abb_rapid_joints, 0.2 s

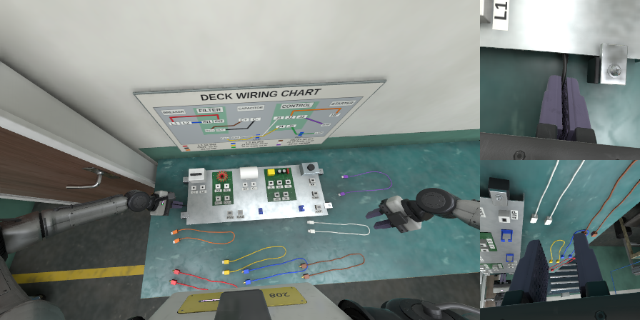R joints 11 104 -64 116 121 -48 54, 193 -484 156, -21 45 -87, -90 -43 0, 28. L joints 60 65 -116 109 105 -24 -79, 305 270 21, -6 -60 -80, -100 9 1, 3. Torso joints 524. Base. Head -4 69. Camera 216 -4 767, 36 -2 -93, -6 -100 0
T_ROB_R: MoveAbsJ [11.4,104.4,-64.1,115.9,121.2,-47.7,54.2], vmax, fine, tool0;
T_ROB_R: g_MoveTo 28.4;
T_ROB_L: MoveAbsJ [59.5,65.0,-116.5,108.6,105.4,-23.7,-78.6], vmax, fine, tool0;
T_ROB_L: g_MoveTo 3.0;
Set_torso [523.8];
Set_base [0.0,0.0,0.0];
Set_head [-3.6,68.8];

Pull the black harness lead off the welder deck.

T_ROB_R: MoveAbsJ [11.4,104.5,-64.1,116.0,121.3,-47.8,54.2], vmax, fine, tool0;
T_ROB_L: MoveAbsJ [57.7,65.6,-114.2,107.6,111.4,-24.5,-85.1], vmax, fine, tool0;
T_ROB_L: g_MoveTo 0.0;
